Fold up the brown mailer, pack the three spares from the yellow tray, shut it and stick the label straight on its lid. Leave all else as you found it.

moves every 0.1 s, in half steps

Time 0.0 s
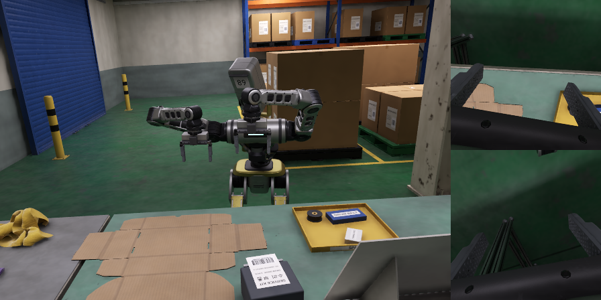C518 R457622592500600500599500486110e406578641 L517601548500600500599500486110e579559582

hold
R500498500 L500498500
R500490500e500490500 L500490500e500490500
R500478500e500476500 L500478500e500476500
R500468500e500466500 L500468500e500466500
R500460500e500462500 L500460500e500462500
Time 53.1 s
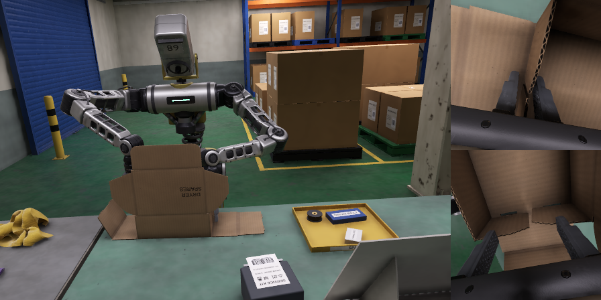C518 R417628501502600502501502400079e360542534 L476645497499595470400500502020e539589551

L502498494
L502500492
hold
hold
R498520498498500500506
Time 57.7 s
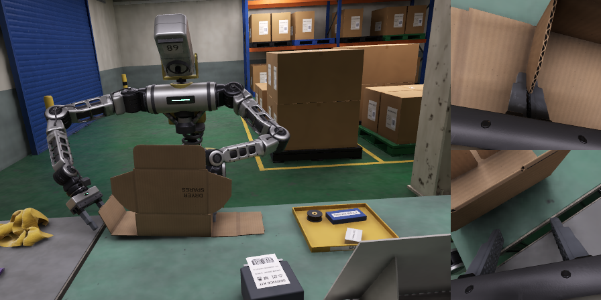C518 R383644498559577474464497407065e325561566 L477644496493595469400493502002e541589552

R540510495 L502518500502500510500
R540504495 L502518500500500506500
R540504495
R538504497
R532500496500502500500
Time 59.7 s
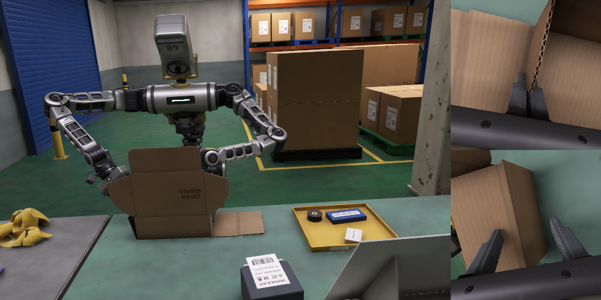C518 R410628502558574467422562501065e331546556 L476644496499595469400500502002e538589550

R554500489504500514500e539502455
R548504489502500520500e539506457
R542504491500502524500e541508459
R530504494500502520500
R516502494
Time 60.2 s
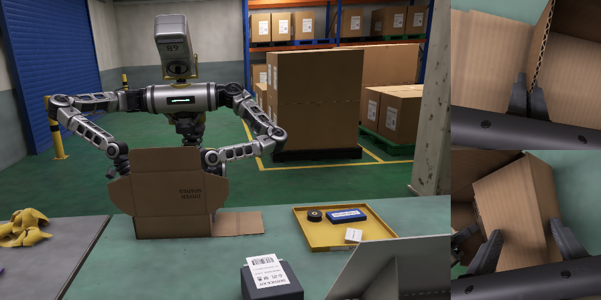C518 R422628500544584468412547502065e341547545 L476644496499595469400500502002e539589550

hold
hold
R508508492502498526500
R510514486501496552500
R508520488501496558500e599470441
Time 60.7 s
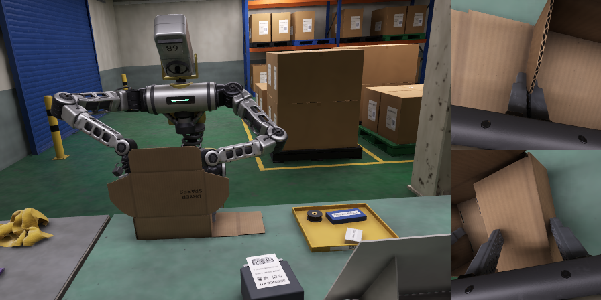C518 R423628498527591468404529501064e349544539 L477644496500595469400500501002e539589550

R498534496503500554500e595484451
R486552500503500540500e568504467
R476546500502500520500e520524488
R468542502500500508500e486538502
R468542502e480536506
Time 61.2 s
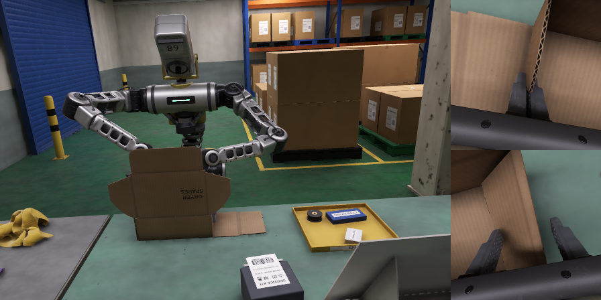C518 R419637498501595468400501501065e361546533 L477644496500595469400500501002e539589550

R480538502
R492532500
R498520498
R498510498
hold
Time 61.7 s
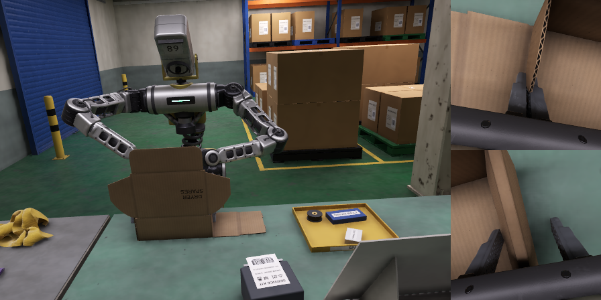C518 R417643498501595468400501501065e360550533 L477644496500595469400500501002e539590550

hold
R498502498502500502460 L500510502
R500502498502500502460 L500504502
R500500498500500500460 L500502502
R492502498500502502490
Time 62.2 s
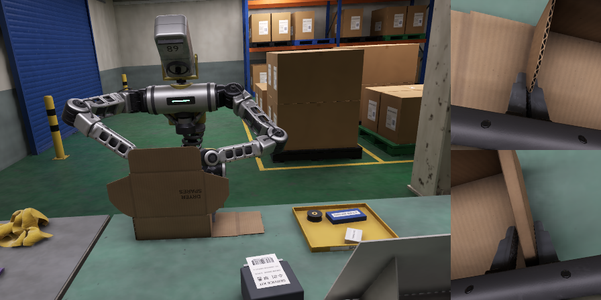C518 R417643498501595469400501500017e360550533 L477644496500595469400500501003e539590550

R494504500500502502492
R500502500500500502484 L500502502
hold
hold
hold
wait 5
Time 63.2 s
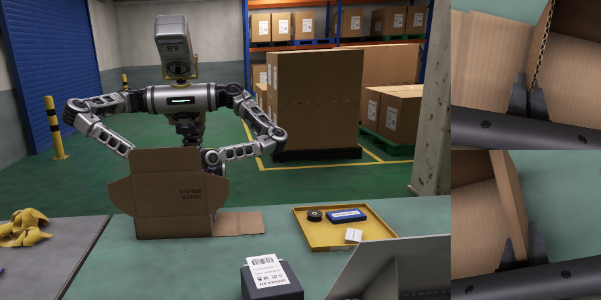C518 R417644498500595469400500501009e360550533 L477644496500595469400500502002e539589550

R504506494500498500508
R506514488500496500500
R506520490
R502526496500500500508 L498502500502502500500
R502532496500500498500
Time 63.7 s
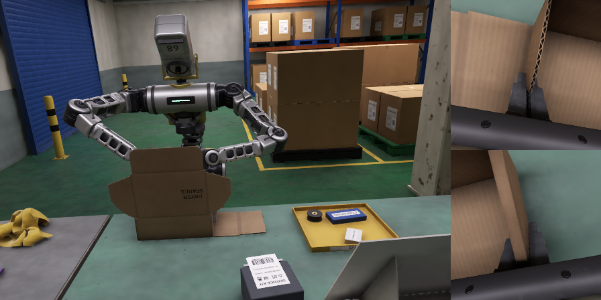C518 R417644497500595469400500499010e361551532 L477644496500595469400500501002e539589550

R502534498
R502534498
R502536496
Re502528500
hold
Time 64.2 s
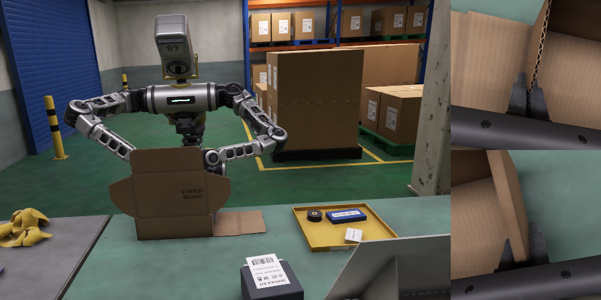C518 R417645497500596471400500499010e361552532 L477644496500595469400500501002e539589550

hold
hold
R500524496496500498490 L496502498502502500540
R500516496 L496502498502502500540
R502514496 L498500498502502500540
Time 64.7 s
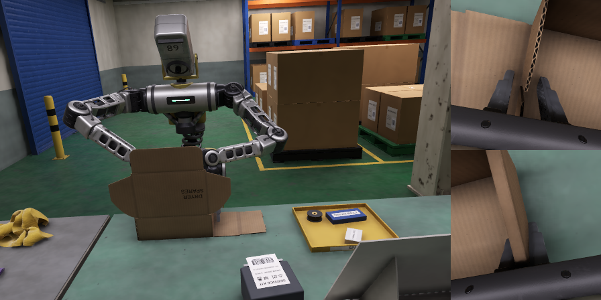C518 R417645497500596471400500499009e361553533 L477644497500595469400500501043e539589550

L500490500500502500522
L502452512500500500500
L506412524500502500500
L522406526498512502500
L544426519494526504500
